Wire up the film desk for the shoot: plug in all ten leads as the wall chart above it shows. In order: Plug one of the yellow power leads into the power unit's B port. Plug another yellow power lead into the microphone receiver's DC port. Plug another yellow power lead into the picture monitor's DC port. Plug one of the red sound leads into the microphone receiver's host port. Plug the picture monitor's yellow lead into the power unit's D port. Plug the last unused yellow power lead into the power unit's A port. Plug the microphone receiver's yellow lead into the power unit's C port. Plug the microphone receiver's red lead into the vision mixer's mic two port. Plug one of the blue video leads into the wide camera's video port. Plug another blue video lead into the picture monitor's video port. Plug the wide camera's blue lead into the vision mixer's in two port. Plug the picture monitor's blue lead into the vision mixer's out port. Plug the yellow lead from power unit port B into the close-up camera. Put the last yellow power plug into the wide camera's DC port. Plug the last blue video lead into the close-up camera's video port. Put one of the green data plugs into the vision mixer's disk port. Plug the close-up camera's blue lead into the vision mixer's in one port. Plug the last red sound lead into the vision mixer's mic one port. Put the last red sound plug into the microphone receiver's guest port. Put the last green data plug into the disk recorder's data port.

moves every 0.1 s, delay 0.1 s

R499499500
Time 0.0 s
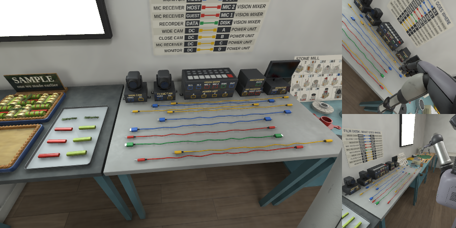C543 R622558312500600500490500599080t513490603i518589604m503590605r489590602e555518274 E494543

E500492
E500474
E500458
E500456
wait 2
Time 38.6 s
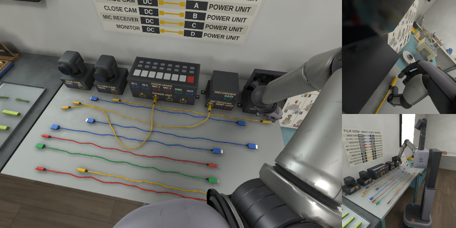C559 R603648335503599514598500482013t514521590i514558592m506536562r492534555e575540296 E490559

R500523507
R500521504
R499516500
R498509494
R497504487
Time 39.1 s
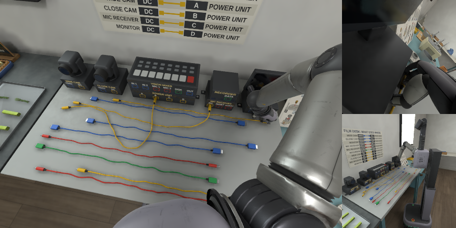C559 R603656337503599514598499483013t514521590i514558592m506536562r492534555e574546299 E490559

R496500482e497494499
R496499481
R496499480
R496499481
R497499486
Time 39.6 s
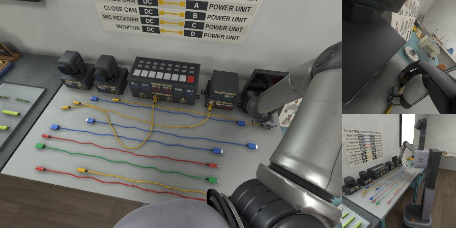C559 R602657330503599514598500483013t514521590i514558592m506536562r492534555e574545299 E490559

hold
hold
hold
hold
R498484495501505500500
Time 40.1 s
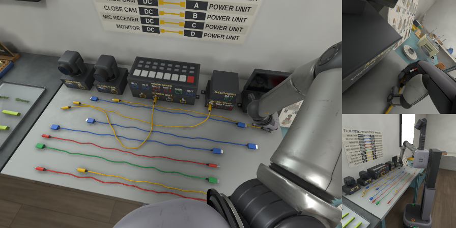C559 R602656327503599514598500483013t514521590i514558592m506536562r492534555e574544298 E490559

R497470490501511500500
R496466484501520501500
R495473479501526501500
R495484478502531501500
R495491479502533501500
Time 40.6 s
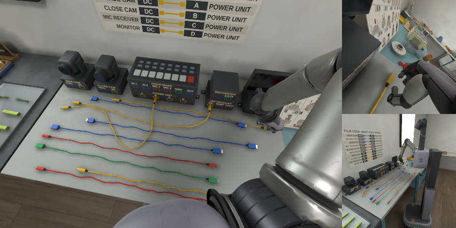C559 R601647322505599515592501460013t514521590i514558592m506536562r492534555e574536294 E490559

R495494483502533501500
R496494486502533501500
R497495491502533501500
R498495495502533500500
R499495500502533500500
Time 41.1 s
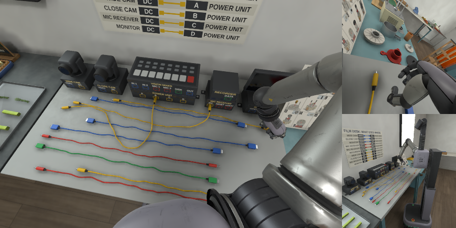C559 R600644316511598514563504422013t514521590i514558592m506536562r492534555e577536291 E490559

R499495503502533500500
R500495507502533500500
R500496511502533499500
R501498514502533499500
R502500517502533499500
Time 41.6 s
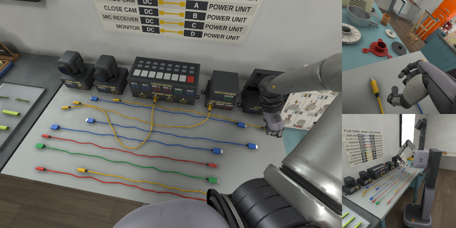C559 R600642318518598510519506402013t514521590i514558592m506536562r492534555e581540291 E490559

R502507517502530499500
R502513514501525499500
R501512509501516499500
hold
hold
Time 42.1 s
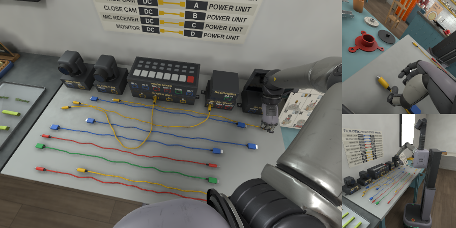C559 R601646324522597504483508402013t514521590i514558592m506536562r492534555e582550295 E490559

hold
hold
R503506499503504499500
R506512499506507499500
R507519498508508498500
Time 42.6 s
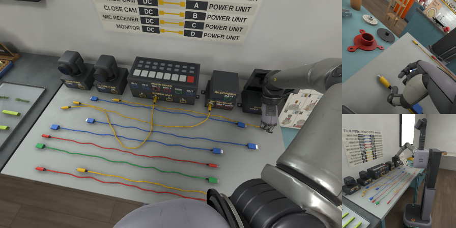C559 R602647324523597505480510403013t514521590i514558592m506536562r492534555e582551295 E490559

R506522499507507498500
R503521499
R501517499
R500510499501501500500
hold
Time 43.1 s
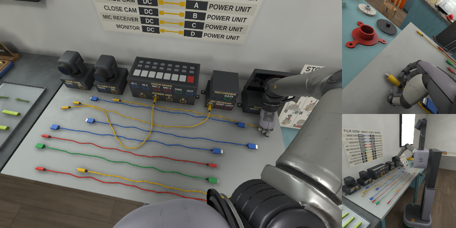C559 R604656324525596510473517405013t514521590i514558592m506536562r492534555e584555295 E490559

hold
Rt501504500i500496500
hold
Rt501504500i500496500
Ri500496501
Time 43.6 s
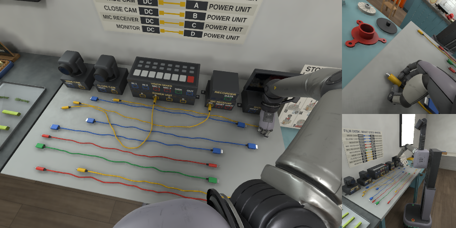C559 R604656324525596511472517405008t514524590i515554591m506536562r492534555e584556295 E490559

Rt500502501i500496501
Rt500502500i500496500
Rt500503500i501495500
Rt500498500i500499500
Rt501507496i502492496m500500499r500500499
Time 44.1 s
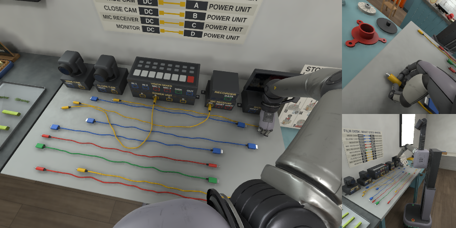C559 R604656324525596511472517405003t515526591i515549592m506536562r492534555e584556295 E490559

Rt502517490i503485489m500500497r500500497
Rt503523485i504480484
Ri504481485m500500497
Rt503523486i504479484m500500497r500500498
Rr500500498
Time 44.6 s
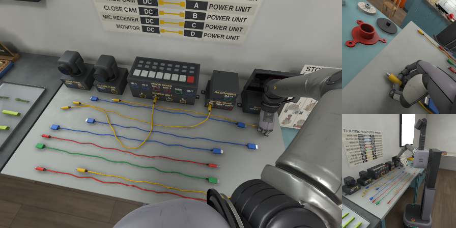C559 R604656324525596511473517405001t515529589i516548591m506536558r492534552e584556295 E490559

Rm500500497r500500498
Ri505479483r500500498
hold
R499492498500497500500m500500498r500501498e498492499
R499478495501493500500
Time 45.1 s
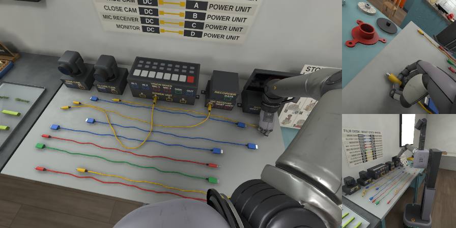C559 R604656324525596511473517405000t515529590i516548591m506537556r492534549e584556295 E490559

R498470491501486500500
R497472486501479500500m500501498r500501499
R497480484500473500500
R497488483500470500500
R497494485500469500500
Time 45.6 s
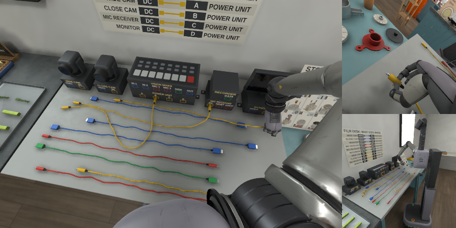C559 R603647320521596518498519402001t515529590i515548591m506537553r492536548e584545290 E490559

R498497487500469501500
R498498489500469501500
R499498491500469501500e493485495
R499499493500469501500
R499499495500469501500
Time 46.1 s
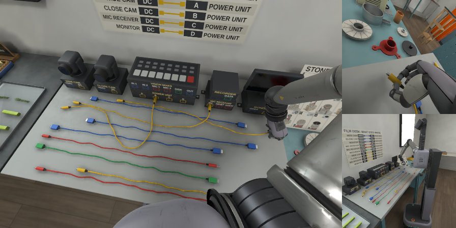C559 R603646315510596525541519411001t515529590i515548591m506538553r492536548e583537286 E490559

R499499497500469501500
R500499497500469500500
R500499498501469500500
R500499498501469501500
R500499499500469501500
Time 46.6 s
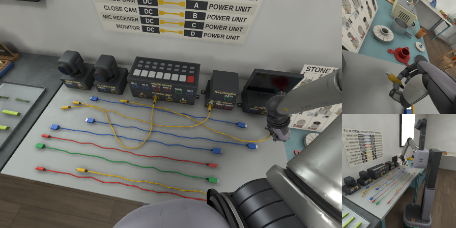C559 R603646314497596527576520438001t515529590i515548591m506538553r492536548e580533285 E490559

R500500499500469501500
R500503503500470501500
R501507508500473501500
R501509510500480500500
R501506507500489500500
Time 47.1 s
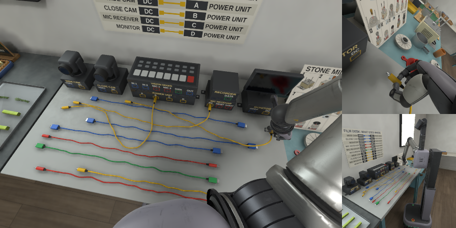C559 R603647316484596523595521476001t515529590i515547591m506538553r492536548e579531284 E490559

hold
hold
R499499500
hold
R500500501
R501503507500499500500
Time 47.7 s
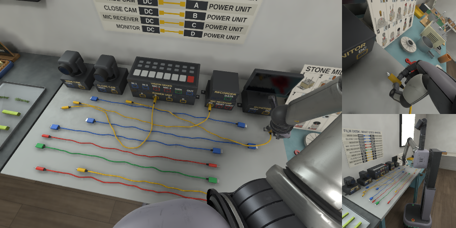C559 R603649317483596522596521482001t515529590i515547591m506538553r492536548e580532285 E490559

R503506515
R505507523499499499500
R507508527499499499500
R506506529
R505504527
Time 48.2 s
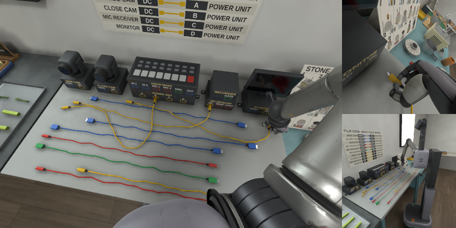C559 R605651325483596520596521483001t515529590i515547591m506538553r492536548e579536289 E490559

R504501523
R503500518
R502499514
R501499512
R500499510
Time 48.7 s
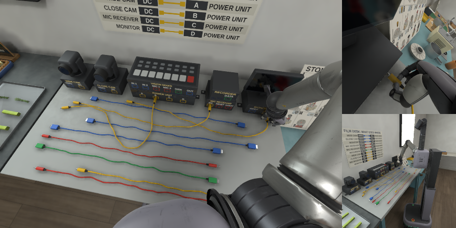C559 R607652333483596520596521483001t515529590i515547591m506538553r492536548e580541291 E490559

R499499510
R499500511
R498500513
R496500514
R495500515
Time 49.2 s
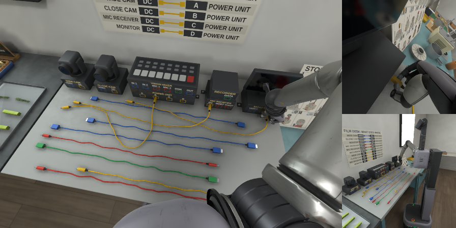C559 R607653336483597520596520482001t513529590i515548592m506538553r492536548e581543293 E490559

R493500515t506521486i506478481r500501499
R491500515t505521485i505479482
hold
hold
R492500511
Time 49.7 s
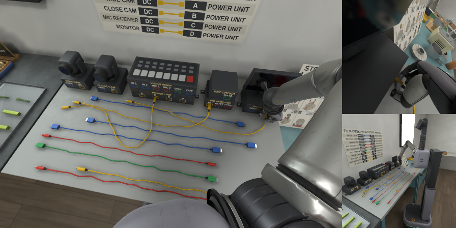C558 R606653338484597520596520482000t513531589i515549591m506538553r492537547e580544295 E490559

hold
hold
hold
R498498505500499500500t502511494i502487493
R502497499500500500500t500499500i500499500
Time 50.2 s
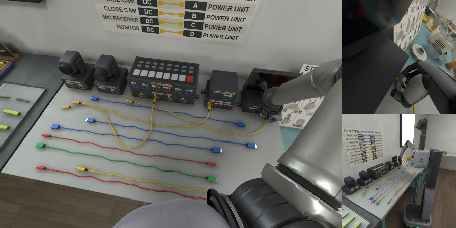C558 R606653338484597520596520481000t513531588i516550591m506538553r492537547e579543295 E490559

R503497497t500498500i500501500
R501496495t500497500i498502500
R497488487500503499500t500497499i499503499
R491478478500507498500t500492501i499507499m500499502r500499502
R479474470500515498500i499506500m500500505r500498505
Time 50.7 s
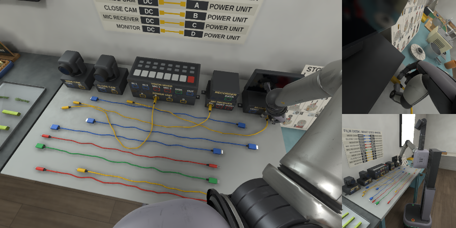C559 R607651334484597521596520480005t513527588i515553591m506538553r492537547e580541291 E490559

R468477466499523497500t501496502i499503501m500500506r500498505
R459485466499528496500m500500505r500498506
R454491467498530496500m500500505r500499504
R451495468498530496500
R449497468498530497500e475494511
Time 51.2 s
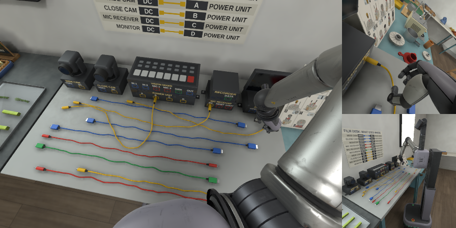C559 R591643320498597523582515445013t514522590i514557592m506537561r492534554e570530291 E490559

R446498467497530497500r500500501
R445498466497531497500
R444498465497531497500
R444498465496531497500
R444498465496531498500
